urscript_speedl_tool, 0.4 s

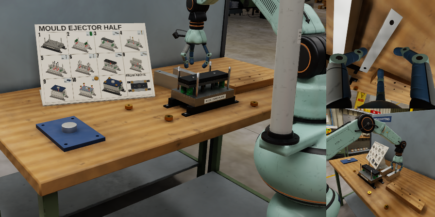R 148 386 1594, 1 100 0, 78 0 63, 70, tips 0 -43 146, 37 21 147, -37 21 146. Base. Camera 1380, 1 35 94, 100 -4 0

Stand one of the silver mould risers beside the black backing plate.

speedl(in_tool([0.003, -0.005, 0.067, 0.00, 0.00, 0.00]), a=5)
rq_move(129)
set_thumb([0.000, 0.000, 0.000])
set_index([0.000, 0.000, 0.000])
set_middle([0.000, 0.000, 0.000])
set_base([0.000, 0.000, 0.000])
